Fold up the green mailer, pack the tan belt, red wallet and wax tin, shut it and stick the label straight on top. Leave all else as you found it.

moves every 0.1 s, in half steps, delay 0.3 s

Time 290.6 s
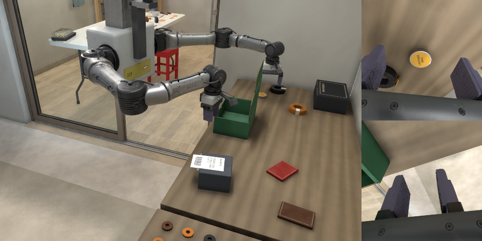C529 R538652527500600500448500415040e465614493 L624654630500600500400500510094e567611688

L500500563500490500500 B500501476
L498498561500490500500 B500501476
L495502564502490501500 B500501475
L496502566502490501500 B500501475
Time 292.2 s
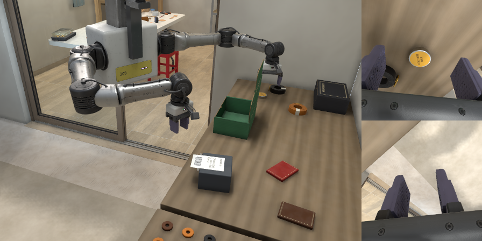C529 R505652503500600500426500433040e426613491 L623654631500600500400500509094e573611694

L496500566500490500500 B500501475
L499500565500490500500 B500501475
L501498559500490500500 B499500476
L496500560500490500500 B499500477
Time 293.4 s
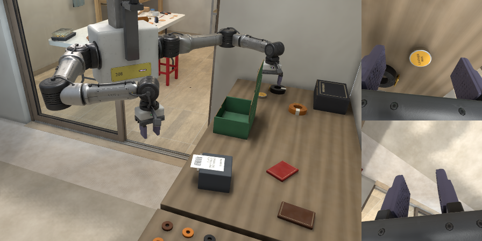C529 R478652492500600499413500450040e398614498 L624654631500600500400500509094e574612695

L498502548500492500500e483500532 B500501483
L502500545500494500500e483502530 B500500483
L499500540500494500500e483502526 B500500484
L496500537500494500500e483502524 B500500485
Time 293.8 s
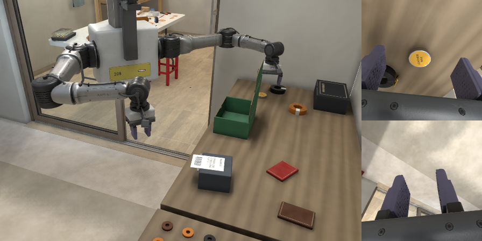C529 R470652490500600499411500455040e390614500 L624654631500600500400500509094e573612695

L498500535500494500500e486500523 B499500486
L501500534500494500500e487500521 B499501487
L500500532e487500519 B500501488
L501498528500496500500e486502516 B500500489
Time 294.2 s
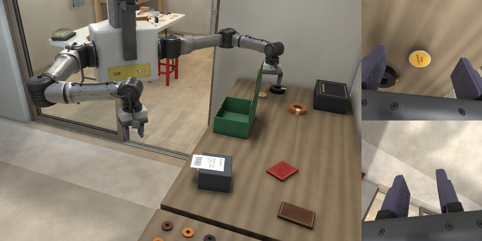C529 R464652489500600499409500459040e384614503 L623654630500600500400500510094e573612694

L500500523500496500500e489502513 B500500490
L499502523500496500500 B500500491
L499500521500496500500 B499500492
L501500517 B499500493
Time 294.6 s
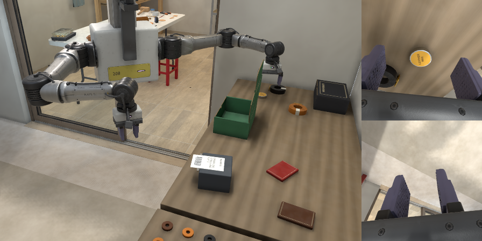C529 R459652488500600499407500463040e380614505 L624654630500600500400500510094e572612694

L499500515 B500501494
L501500511500498500500 B500500496
L502498507 B500500497
L498500506
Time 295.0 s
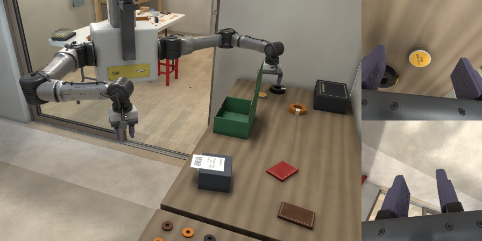C529 R456652488500600500406500465040e377614507 L624654631500600500400500510094e572613694

hold
hold
hold
L541500486
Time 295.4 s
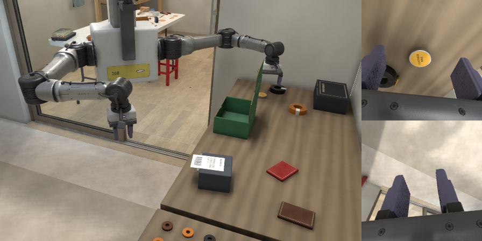C529 R455652488500600499406500465040e376614507 L624654631500600500400500510094e572612694

L583500473
L605498464
L605500464
L602504467
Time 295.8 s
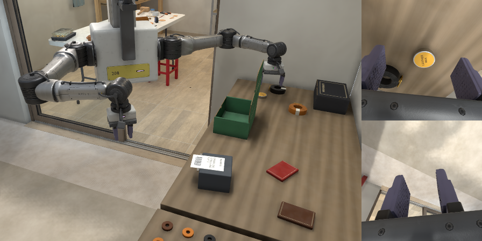C529 R455652488500600500406500465040e376614507 L629654629500600500400500510094e573612692

L597510470
L581526473501502498500
L560542480
L530548491
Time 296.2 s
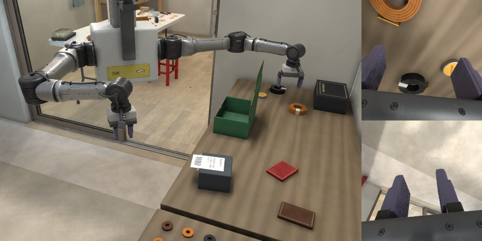C529 R455652488500600499406500465040e376614507 L651655622499600500400499510094e583612672

L511542498
L502526501
hold
L502500501
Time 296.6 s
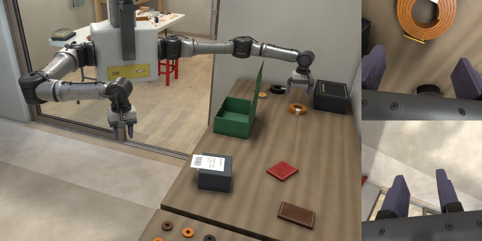C529 R455652488500600499406500465040e376614507 L661663619500600500401500511094e588613655

hold
L500504500
L500524494
L499546489
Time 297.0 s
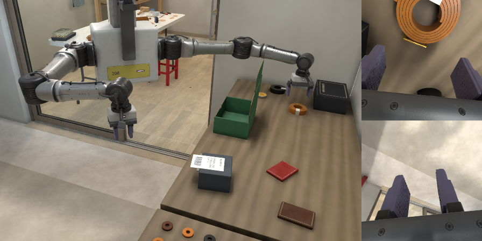C529 R455652488500600499406500465040e376614507 L661665619500600500401500511094e588614654

L497558484
L498558482
L496544469
L495528458
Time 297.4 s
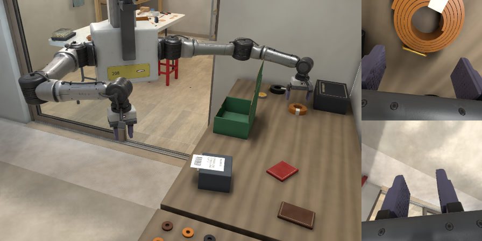C529 R455652488500600499406500465040e376614507 L661671618500600500401500510094e588615653

L496514456
L495506465
L498500480
hold
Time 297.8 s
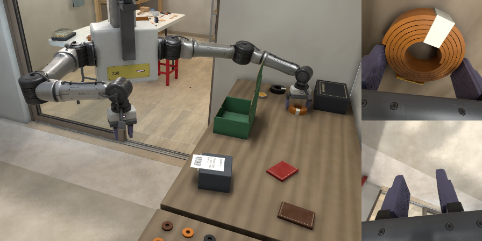C529 R455652488500600499406500465040e376614507 L660680611500600500401500510094e588618647

hold
L500500500500500500488
hold
hold
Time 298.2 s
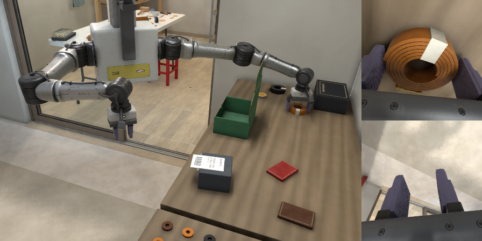C529 R455652488500600499406500465040e376614507 L660680607500600500401500510094e589619644

hold
hold
hold
L500500500500500500494
hold
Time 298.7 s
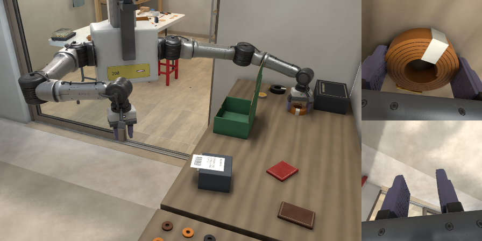C529 R455652488500600499406500465040e376614507 L660680607500600500401500510087e589619644

hold
L495454502
L488412504
L468398514
L444414523
L419436534499502502500
L406454535499504502500
